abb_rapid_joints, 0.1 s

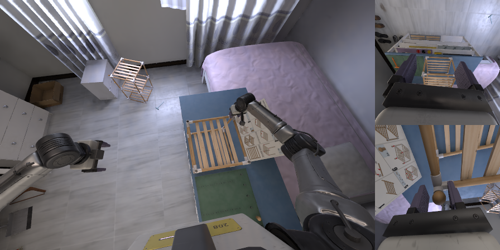R joints 35 42 -50 71 55 -75 -161, 526 -389 295, 0 1 -100, 1 100 1, 42. L joints 38 74 -49 136 75 -90 139, 337 322 544, 1 -5 -100, 99 -14 1, 84. Torso joints 721. Base. Camera 215 -10 1064, 36 -6 -93, -17 -98 0
T_ROB_R: MoveAbsJ [34.8,42.1,-50.0,70.6,55.2,-75.0,-160.6], vmax, fine, tool0;
T_ROB_R: g_MoveTo 42.5;
T_ROB_L: MoveAbsJ [38.0,73.7,-49.2,136.3,75.3,-90.0,139.1], vmax, fine, tool0;
T_ROB_L: g_MoveTo 84.3;
Set_torso [721.1];
Set_base [0.0,0.0,0.0];

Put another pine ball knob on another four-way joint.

T_ROB_R: MoveAbsJ [34.9,42.7,-49.9,72.0,55.5,-76.0,-160.0], vmax, fine, tool0;
